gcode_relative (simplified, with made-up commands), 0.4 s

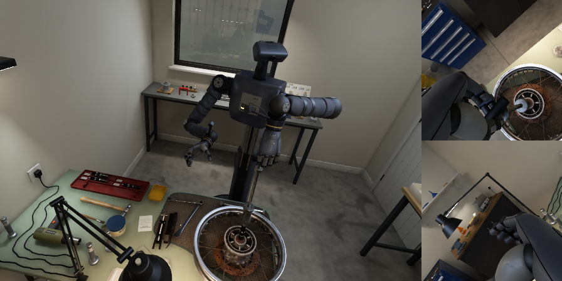R 597 -30 480, 71 70 -9, 70 -71 -2, 78, tips 15 0 124, 21 93 126, 4 93 125, -12 94 122, -28 95 107. L 616 245 627, -32 -11 -94, -89 -29 34, 9, tips 18 -36 123, 19 -60 125, 3 -59 125, -13 -54 121, -28 -56 110. Base. Camera 1362 394 1157, -75 -38 -54, -50 86 11

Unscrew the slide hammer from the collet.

T1 G91 G1 X0.0 Y0.0 Z0.0 A0.0 B0.0 C0.0 S78.1
T2 G91 G1 X1.1 Y2.0 Z0.0 A0.3 B-0.5 C45.4 S0.0
T2 M100 (thumb) -0.6 -3.4 -2.1
T2 M100 (index) -0.2 2.0 -1.2
T2 M100 (middle) 0.2 0.9 -0.9
